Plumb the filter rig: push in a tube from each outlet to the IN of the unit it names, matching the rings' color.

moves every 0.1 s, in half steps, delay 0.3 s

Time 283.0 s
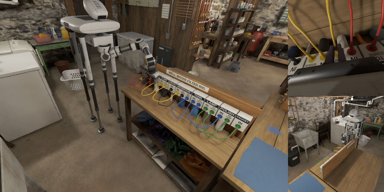C536 R534659524523595521434500575011e496593599

hold
R510500509
R513500513
R517500517502498496500
R519500517
R521500519504498494500
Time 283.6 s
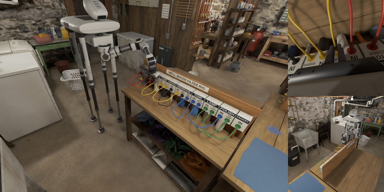C536 R535659525523595520434500575011e496594600

R523502523
R527502526
R530502530506498494500
hold
hold
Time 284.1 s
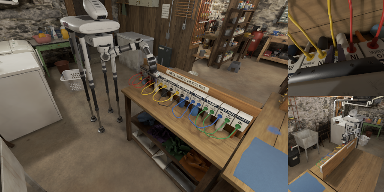C536 R536659526523595520434500575011e496594601

R517502517504498494500
R511500511502498496500
R504500502500498498500
R496500496500498500500
R496500496
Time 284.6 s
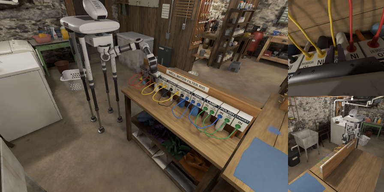C536 R537659527523595520434500575011e496594601

hold
hold
R500498500500500500513
R502498502
hold
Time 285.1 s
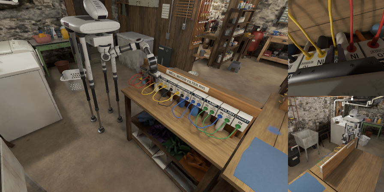C536 R537659527523595520433500575011e496594601

hold
hold
hold
hold
hold
R492474492498500502500
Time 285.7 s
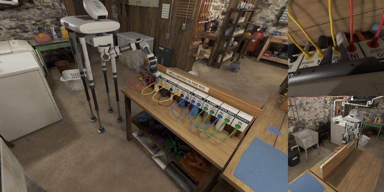C536 R537659527523595520434500575024e496593601

R483446483498500504540
R470418472494500506540
R462410468491500512540
R458406464487500515540
R456408461485500519540
R454408459483500519537
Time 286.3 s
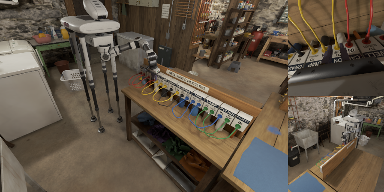C536 R533647523520596517434501575024e495590600

R454410459483500519500
R462424466485500515500
R471442474489500511500
R485468485
R494488494498500504500
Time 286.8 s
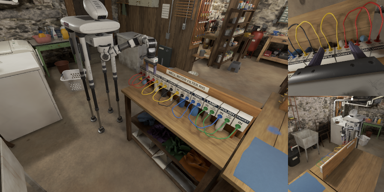C536 R521624513504600504434500575079e492583596

R500500500500500502500
hold
hold
hold
hold
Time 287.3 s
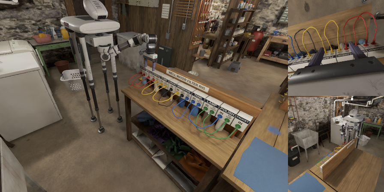C536 R519618511500600500434500575079e492582594

hold
hold
hold
hold
hold
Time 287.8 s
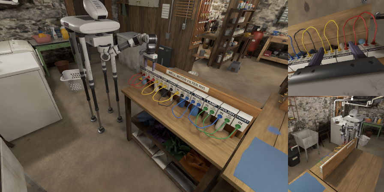C536 R519618511500600500434500575079e492582594

hold
hold
hold
hold
hold
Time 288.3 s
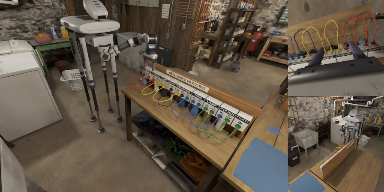C536 R519618511500600500434500575079e492582594

done
